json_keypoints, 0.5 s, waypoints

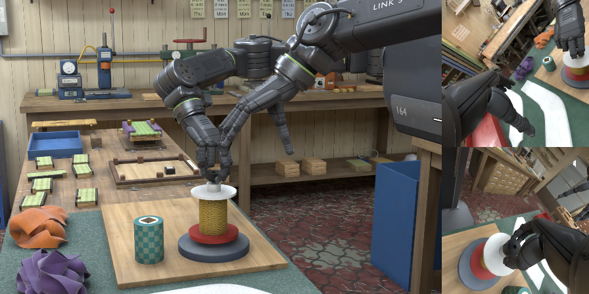R 536 -86 167, 0 1 -100, -41 91 1, 34, tips 13 15 104, 20 62 105, 5 63 106, -8 34 56, -18 33 50. L 534 136 266, 0 0 -100, -94 34 0, 81, tips 13 10 103, 18 -89 104, 3 -90 105, -11 -90 102, -24 -88 86. Base. Camera 852 909 459, -31 -92 -22, -95 32 0
{"right": {"points": [535.4, -87.5, 287.0, 546.8, -111.4, 166.8, 524.6, -61.6, 167.2], "thumb": [12.7, 15.4, 104.4], "index": [19.6, 62.4, 105.1], "middle": [5.0, 62.7, 105.6], "ring": [-8.3, 33.7, 55.7], "little": [-17.9, 33.0, 49.7]}, "left": {"points": [534.0, 135.9, 386.5, 486.9, 152.8, 266.4, 581.5, 118.7, 266.5], "thumb": [12.7, 10.3, 103.3], "index": [17.7, -89.0, 104.3], "middle": [3.3, -89.5, 105.2], "ring": [-10.5, -90.1, 102.1], "little": [-23.7, -87.9, 85.7]}, "base": [0.0, 0.0, 0.000]}

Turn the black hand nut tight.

{"right": {"points": [535.6, -87.1, 286.4, 535.4, -102.6, 166.3, 536.5, -70.2, 166.5], "thumb": [13.6, 28.2, 102.5], "index": [19.8, 56.5, 104.3], "middle": [5.0, 55.7, 104.1], "ring": [-8.3, 33.7, 54.7], "little": [-17.1, 33.0, 49.8]}, "left": {"points": [534.3, 135.9, 386.3, 487.1, 152.9, 266.3, 581.7, 118.7, 266.4]}, "base": [0.1, 0.0, 0.000]}
